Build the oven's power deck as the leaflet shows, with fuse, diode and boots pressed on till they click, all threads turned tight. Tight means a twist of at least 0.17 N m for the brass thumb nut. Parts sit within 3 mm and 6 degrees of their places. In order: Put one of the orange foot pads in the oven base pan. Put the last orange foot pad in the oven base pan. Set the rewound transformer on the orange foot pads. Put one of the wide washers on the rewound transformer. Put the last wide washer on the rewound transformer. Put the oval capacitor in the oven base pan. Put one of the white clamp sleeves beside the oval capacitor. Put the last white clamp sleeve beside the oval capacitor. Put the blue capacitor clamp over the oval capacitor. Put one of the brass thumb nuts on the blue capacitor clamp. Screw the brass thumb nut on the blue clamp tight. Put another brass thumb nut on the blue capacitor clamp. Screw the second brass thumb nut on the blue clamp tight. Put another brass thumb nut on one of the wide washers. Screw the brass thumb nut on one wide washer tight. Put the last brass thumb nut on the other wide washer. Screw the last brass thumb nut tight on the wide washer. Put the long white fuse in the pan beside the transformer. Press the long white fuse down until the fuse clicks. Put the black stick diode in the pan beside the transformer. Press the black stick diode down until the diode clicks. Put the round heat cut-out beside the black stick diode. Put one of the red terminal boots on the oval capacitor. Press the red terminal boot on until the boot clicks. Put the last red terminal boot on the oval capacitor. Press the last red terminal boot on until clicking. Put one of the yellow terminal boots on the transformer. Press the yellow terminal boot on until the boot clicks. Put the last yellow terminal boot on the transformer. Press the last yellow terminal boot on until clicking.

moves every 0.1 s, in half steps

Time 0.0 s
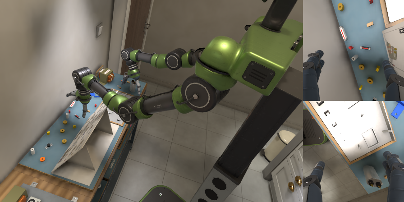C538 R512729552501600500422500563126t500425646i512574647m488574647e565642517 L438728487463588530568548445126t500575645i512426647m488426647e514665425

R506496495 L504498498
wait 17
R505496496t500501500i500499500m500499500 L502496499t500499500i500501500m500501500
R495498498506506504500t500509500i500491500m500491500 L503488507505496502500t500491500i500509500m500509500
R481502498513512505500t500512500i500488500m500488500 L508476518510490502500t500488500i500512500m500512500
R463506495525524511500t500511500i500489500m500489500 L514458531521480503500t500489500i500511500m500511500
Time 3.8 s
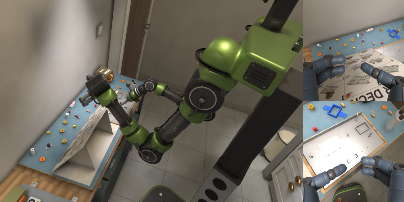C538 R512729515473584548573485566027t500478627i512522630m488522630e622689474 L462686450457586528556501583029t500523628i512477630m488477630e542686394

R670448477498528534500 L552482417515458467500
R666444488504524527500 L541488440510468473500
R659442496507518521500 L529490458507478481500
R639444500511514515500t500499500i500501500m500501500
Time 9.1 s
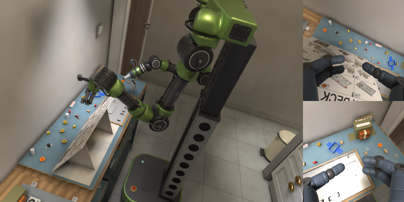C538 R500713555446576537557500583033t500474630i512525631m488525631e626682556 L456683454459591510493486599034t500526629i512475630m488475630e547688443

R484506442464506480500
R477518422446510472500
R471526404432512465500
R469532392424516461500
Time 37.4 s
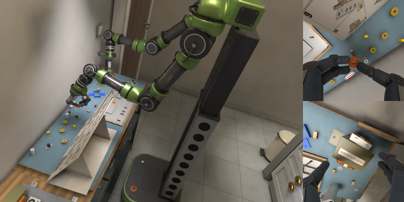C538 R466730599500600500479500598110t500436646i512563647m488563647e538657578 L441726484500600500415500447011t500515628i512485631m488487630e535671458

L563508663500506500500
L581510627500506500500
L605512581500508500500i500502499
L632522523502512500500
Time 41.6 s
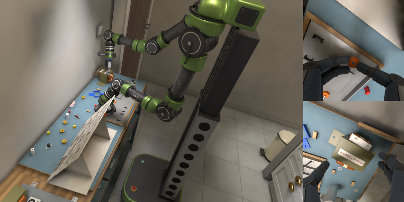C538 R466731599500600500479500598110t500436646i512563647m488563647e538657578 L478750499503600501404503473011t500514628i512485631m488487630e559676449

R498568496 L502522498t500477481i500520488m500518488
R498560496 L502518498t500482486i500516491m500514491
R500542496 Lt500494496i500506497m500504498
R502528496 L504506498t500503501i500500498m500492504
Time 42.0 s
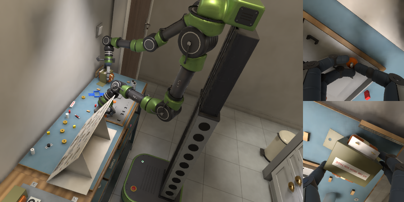C538 R465741598501600500478500598110t500436646i512563647m488563647e534653580 L477752498503600501404503472004t500511625i512483633m488496625e558676449

R504518498 Lt500506503i500499498m500487507
R504512500 Lt500507503i500497499m500489504
R504508500 Lt500507502i500494500m500491502
Lt500506501
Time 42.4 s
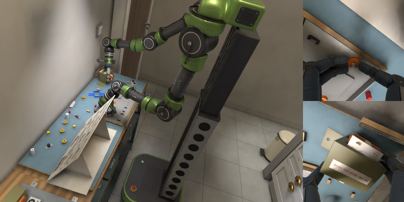C538 R465743599500600500478500598110t500436646i512563647m488563647e532652581 L478753499503600501404503473021t500519628i512480631m488482631e558676449

Lt500504501i500498499m500496500
Rt500503500i500496500m500496500
Rt500504500i500495500m500495500
Rt500504500m500495500
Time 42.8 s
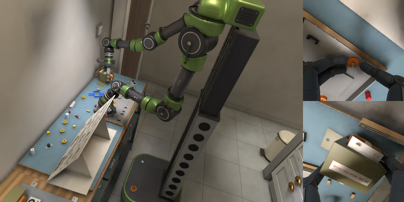C538 R465743598500600500478500598102t500439646i512559647m488559646e532652581 L478753499503600501404503473025t500522629i512479631m488480630e558676449

Rt500504500i500495500m500495500
R502498498t500504500i500495500m500495500
Rt500504500i500495500m500495500
Rt500504500i500495500m500495500
Rt500504500i500495500m500494500
Rt500499500i500495500m500494500
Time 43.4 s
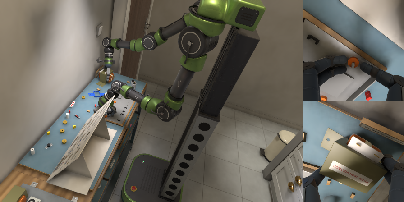C538 R465743598500600500478500598090t500444646i512552647m488552646e532651581 L478753499503600501404503473025t500522629i512479630m488479630e558676449

Rt500507501i500494501m500494501
Rt500526499i500481500m500481500
Rt500543493i500469497m500469497
Rt500545490i500465495m500465495
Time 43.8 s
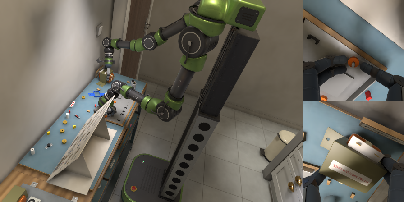C538 R465744598500600500478500598083t500449646i512550647m488550647e532652581 L478753499503600501404503473025t500522629i512479630m488479630e558676449

Rt500546488i500461493m500462493
Rt500544489m500461493
hold
hold
R500488500 L506484498
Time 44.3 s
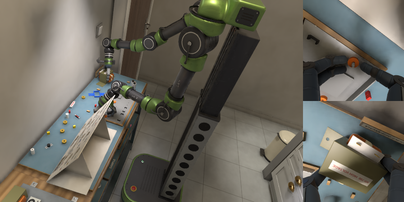C538 R465744598500600500478500598082t500449645i512549647m488549646e532652581 L478752499503600501404503473025t500522629i512479630m488479630e558676449

R500480500 L516470494500502500500
R500470500 L540454488500512504500
R498460502 L568446481502522510500
R498450502 L606440471502536518500
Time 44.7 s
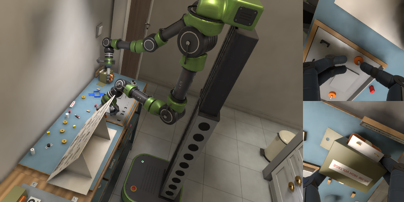C538 R465743598501600500478500598082t500449645i512549647m488549647e534654580 L483746498501600501402501479025t500522629i512479630m488479630e563676445

R498440502 L634436463504546524500
R500434498500500504500 L654434457502554528500
R500438492502498506500 L660436453502558528500
R498422482504492510500 L658440453500560530500
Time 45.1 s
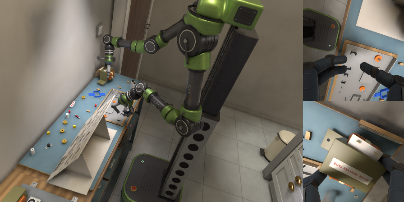C538 R465737598500600500478500598082t500450645i512549647m488549647e536656579 L505737492487599503401487506025t500522629i512479630m488479630e580672423

R494426472504486512500 L652444455498558528500
R490432462506476514500 L636452459496554526500
R490446452506464516500 L620458465494548524500
R492456444508456518500 L600466471494542522500
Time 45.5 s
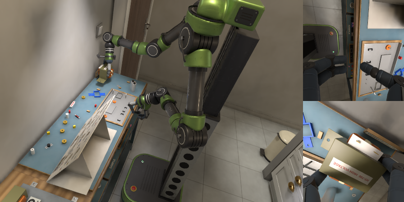C538 R464731593494600502465495594082t500449645i512549647m488549647e540659575 L525729487474596506409474533025t500522629i512479630m488479630e576661397

R494460438512450522500 L582472475496536518500
R497462434516446526500 L564476481496528516500
R501462432518444530500 L548484484498520510500
R503464432518442530500 L536488490498512508500
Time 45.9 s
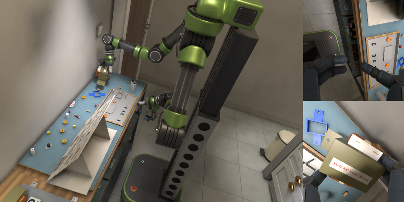C538 R462728584480598507442483579082t500449645i512549647m488548647e545664568 L534726484468594508418468547025t500522629i512479630m488479630e552657389

R507464432520442530500
R507466432520440526500
R509468432520438524500
R509468434520438520500
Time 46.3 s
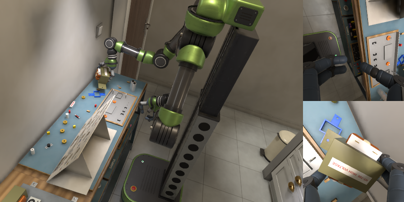C538 R462727574465593508423467555082t500448645i512547647m488547647e553668561 L535725484467594508419467548025t500522629i512479630m488479630e546656390

R511470436520436518500
R510470438522436514500
R512470438522436512500
R514472438522436510500
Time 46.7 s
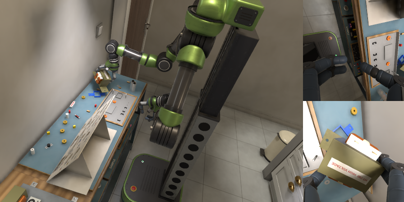C538 R463726564457590505412457521082t500447644i512546648m488546647e558671557 L535725484467594508419467548025t500522629i512479630m488479630e546656390

R516472440522436506500
R516472446520442504500
R514474464
R510476480506480502500
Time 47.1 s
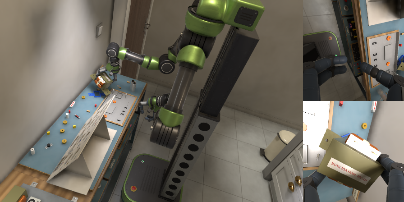C538 R464725556454589501411455491082t500446644i512546648m488545647e561672553 L535725483467594508419467548025t500522629i512479630m488479630e546656390

hold
hold
hold
hold
